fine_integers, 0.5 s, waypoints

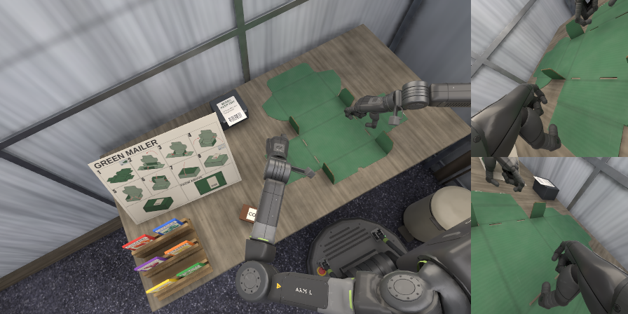R 490 -112 44, -8 12 -99, 86 52 0, 30, tips 16 16 107, 16 78 107, 6 44 74, -10 40 66, -21 39 59. L 526 203 44, 20 1 -98, -77 62 -15, 29, tips 16 -17 107, 16 -78 107, 6 -44 74, -10 -40 66, -22 -39 59. Base. Camera 178 430 1008, 39 -8 -92, -44 -89 -11
48962,-11247,4382,-14836,-26231,-1056,3007,1554,1566,10697,1615,7782,10742,645,4364,7445,-986,3962,6575,-2094,3916,5931,52560,20267,4415,-12925,26549,-1218,2913,1625,-1655,10696,1615,-7782,10742,592,-4354,7442,-975,-4006,6582,-2165,-3924,5933,0,0,0

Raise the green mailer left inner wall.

48783,-11158,3582,-14757,-26214,-1048,2916,1544,1562,10698,1594,7832,10773,645,4364,7373,-993,3966,6579,-2142,3967,5954,50051,24646,2015,-12257,26253,-643,2922,1631,-1661,10698,1594,-7833,10773,578,-4359,7399,-965,-4031,6629,-2130,-3972,5954,-4,-13,6
